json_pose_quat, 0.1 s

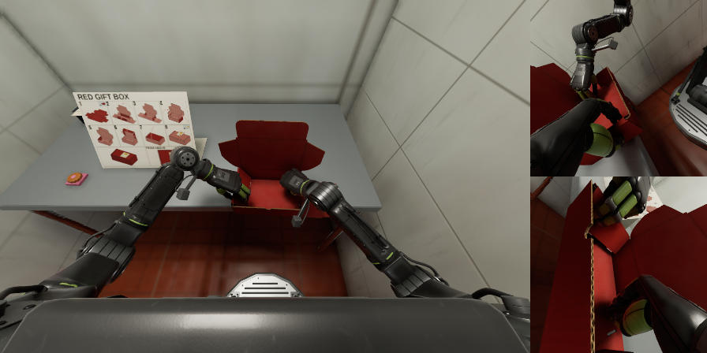R 469 -97 827, 42 -14 -90, 60 78 16, 0, tips 15 37 124, 23 48 124, 6 49 124, -10 43 56, -22 42 51. L 404 113 852, 0 -4 -100, 6 100 -4, 28, tips 10 -41 123, 23 -83 125, 7 -83 125, -10 -43 54, -22 -42 51. Base. Head 0 54. Camera 94 1 1407, 59 0 -80, 0 -100 0
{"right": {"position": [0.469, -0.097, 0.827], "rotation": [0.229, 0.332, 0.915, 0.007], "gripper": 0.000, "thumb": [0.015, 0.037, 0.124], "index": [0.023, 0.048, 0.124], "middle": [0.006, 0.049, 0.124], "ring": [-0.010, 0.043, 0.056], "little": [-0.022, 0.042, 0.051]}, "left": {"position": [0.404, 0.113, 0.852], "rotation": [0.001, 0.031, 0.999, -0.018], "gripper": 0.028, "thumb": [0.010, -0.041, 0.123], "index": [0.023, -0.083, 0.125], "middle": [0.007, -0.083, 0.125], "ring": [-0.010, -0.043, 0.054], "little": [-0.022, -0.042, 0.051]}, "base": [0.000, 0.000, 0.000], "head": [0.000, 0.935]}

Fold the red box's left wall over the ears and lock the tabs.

{"right": {"position": [0.467, -0.097, 0.819], "rotation": [0.220, 0.333, 0.917, 0.008], "thumb": [0.024, 0.066, 0.110], "index": [0.019, 0.036, 0.118], "middle": [0.004, 0.033, 0.114]}, "left": {"position": [0.399, 0.113, 0.851], "rotation": [-0.002, 0.032, 0.999, -0.017], "gripper": 0.012, "thumb": [0.011, -0.043, 0.122], "index": [0.024, -0.081, 0.125], "middle": [0.007, -0.081, 0.125], "little": [-0.021, -0.041, 0.051]}}
